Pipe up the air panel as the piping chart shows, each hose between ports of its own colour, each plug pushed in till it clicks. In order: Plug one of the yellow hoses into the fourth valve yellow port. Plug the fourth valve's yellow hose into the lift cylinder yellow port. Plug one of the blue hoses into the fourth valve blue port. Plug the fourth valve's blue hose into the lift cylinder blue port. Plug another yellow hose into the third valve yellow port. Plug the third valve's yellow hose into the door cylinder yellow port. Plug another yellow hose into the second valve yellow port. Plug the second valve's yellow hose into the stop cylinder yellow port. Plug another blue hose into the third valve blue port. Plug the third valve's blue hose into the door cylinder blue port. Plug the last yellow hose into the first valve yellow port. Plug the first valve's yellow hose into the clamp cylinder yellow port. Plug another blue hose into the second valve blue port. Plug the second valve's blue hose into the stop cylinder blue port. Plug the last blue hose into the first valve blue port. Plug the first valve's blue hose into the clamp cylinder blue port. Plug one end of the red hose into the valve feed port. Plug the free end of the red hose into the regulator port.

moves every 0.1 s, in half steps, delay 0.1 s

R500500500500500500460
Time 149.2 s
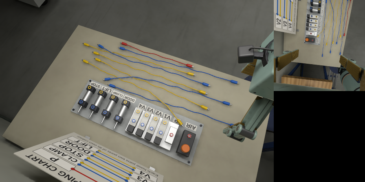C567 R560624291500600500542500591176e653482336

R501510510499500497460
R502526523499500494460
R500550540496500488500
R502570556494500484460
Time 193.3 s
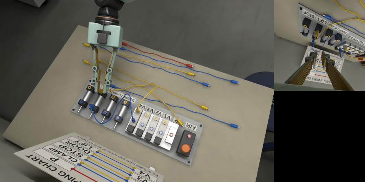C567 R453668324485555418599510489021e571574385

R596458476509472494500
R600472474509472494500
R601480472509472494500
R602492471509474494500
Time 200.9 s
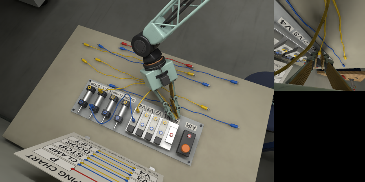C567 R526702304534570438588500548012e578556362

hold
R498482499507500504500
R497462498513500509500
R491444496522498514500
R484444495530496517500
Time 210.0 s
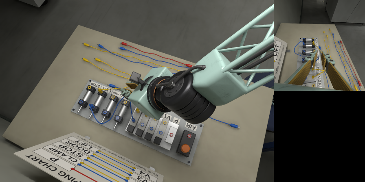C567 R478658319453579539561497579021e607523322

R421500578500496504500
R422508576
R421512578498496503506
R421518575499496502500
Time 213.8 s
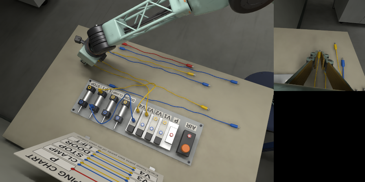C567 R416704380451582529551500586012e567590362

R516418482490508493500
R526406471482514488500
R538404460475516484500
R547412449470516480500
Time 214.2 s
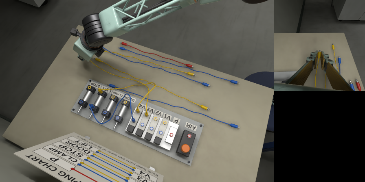C567 R419689377454585526556504583012e569580362

R554426442465516480500
R558434435464514479500
R564442430463512476500
R569448426464510474500
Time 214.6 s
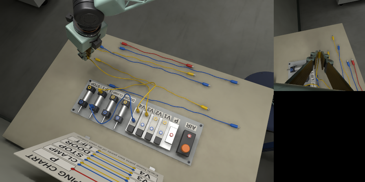C567 R431671363468594509567516572012e574565363

R572456422464510474500
R574462422464510472500
R574472422464510472500
R572480422464512472500
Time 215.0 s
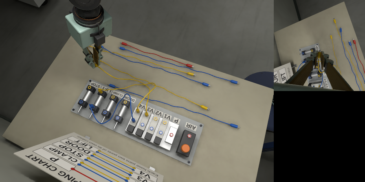C567 R445663349481598492575520563012e577558363

R568488427464512472500
R562498433465510473500
R554506442465512473500
R547510449465512473500
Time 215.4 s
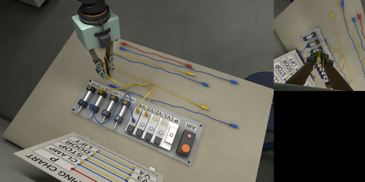C567 R460660332497595468584520550012e578555365

R539522461465512473500
R531528470464512474500
R524536477463512476500
R517540485463512476500
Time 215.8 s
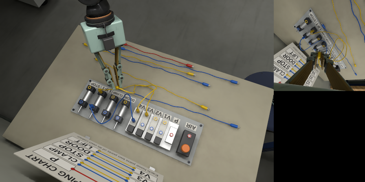C567 R467664325507587451591515539012e576560369

R513548491463514476500
R509554494463514476500
R507568497464514479500
R503578499469512482500
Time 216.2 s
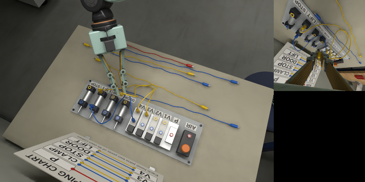C567 R470673322514571431596507527012e570575377

R502568501477510488500
R499544502487506491500
R500522500
hold
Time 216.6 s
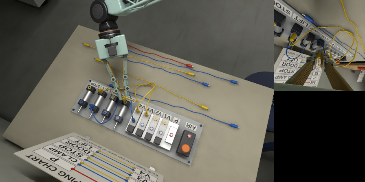C567 R471686322516557420598500520012e566593383

hold
hold
R500506500
R502510501
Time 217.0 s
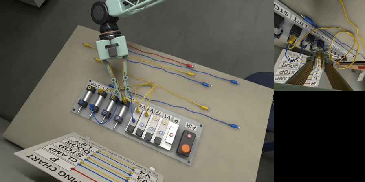C567 R471687322516557420598500520012e566593383

R502512501
R500510500
R500514500
R500518500
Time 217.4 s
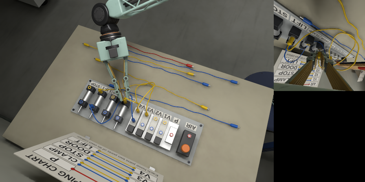C567 R471689322516557420598500520012e566594383

R500520500
R500524500
R500526500
R500528500
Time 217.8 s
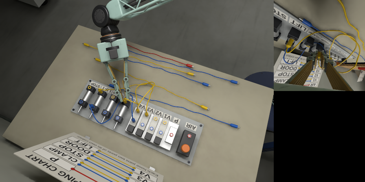C567 R471691322516556419598500520012e565598383

R500524500
hold
hold
R500510500
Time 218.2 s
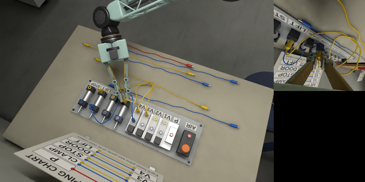C567 R471693322516556418598500520012e565599383

R501502498504500500510
R501500498504500500508
hold
R502500501
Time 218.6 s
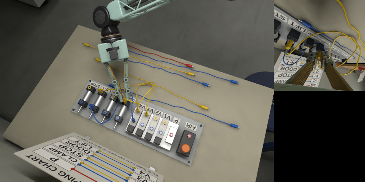C567 R471692322516557419598500519012e565597383

hold
hold
hold
hold
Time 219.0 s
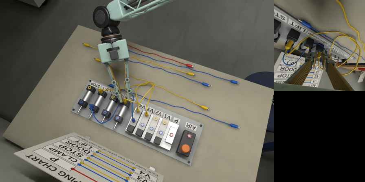C567 R471692322516557420598500519021e566596383

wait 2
R496484514499496502500
R495464530501492503500
R501436539503484507500
R514416533507476512500
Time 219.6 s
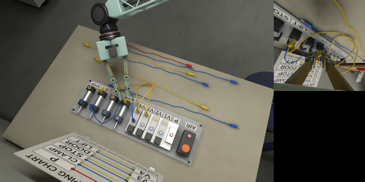C567 R470689325517558420598501522021e566597384

R533410519509470513500
R552414508508470510500
R572426496508472503500
R586438492507474500500
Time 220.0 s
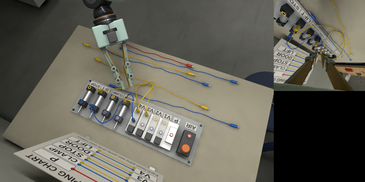C567 R477671330526563427591508540021e568584383

R595454485507474497500
R602464482507474497500
R602478478508476495500
R605488477506478494500
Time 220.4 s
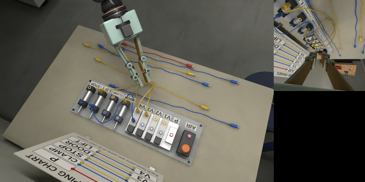C567 R496661328536566434584508554021e575561378

R606500480506478494500
R604508479505478496506
R603516476507476497500
R602526478507476497500
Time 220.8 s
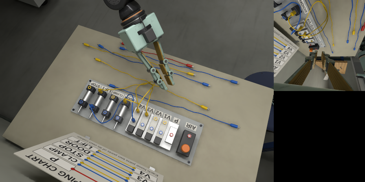C567 R521661323546567442575506566021e585542371

R600536479507476497500
R594544480507476497500
R590554479506476499500
R584566480506476499500
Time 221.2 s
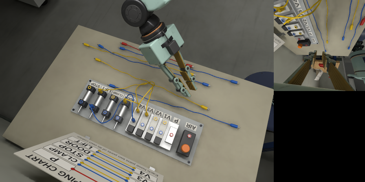C567 R541669318554569451565503576027e588537363

R575574484506476499500
R563582484506476499500
R546590487504482500500
R534592491504486500500
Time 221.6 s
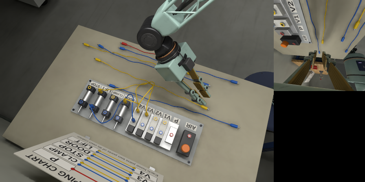C567 R555683315560570461553502585027e587540357

R518568498
R508542498503496502500
R503518499
hold
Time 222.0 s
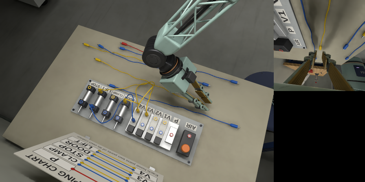C567 R560698314563570466547500588027e582549353

R500500500
hold
R500502500500500500493
R499512502
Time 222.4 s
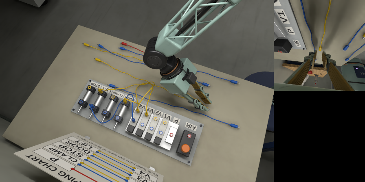C567 R559698314562571467547500588027e582548352

R499524502500498500500
R499526502
R500520500
R500510500
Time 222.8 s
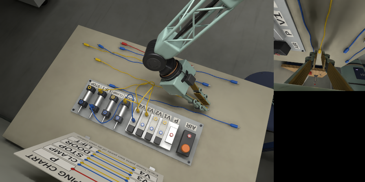C567 R559702314563571467546500589020e581552352

R500506500
hold
R500502500500500500480
hold
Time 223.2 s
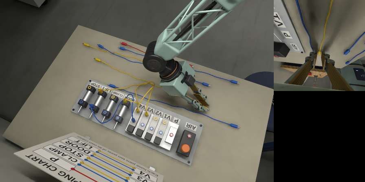C567 R559704314563571467546500589020e580553352

hold
hold
hold
hold
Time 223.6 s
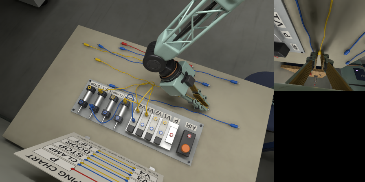C567 R559704314563571467546500589012e580553352

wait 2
R497480498506502506500
R493460496511502512500
R485448493519498519500
R478450490526496522500
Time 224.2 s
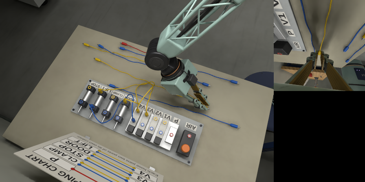C567 R558699314558575470548498588012e583547351

R474454485531496522500
R472460484531496525500
R468466484530494527500
R463468483529494528500
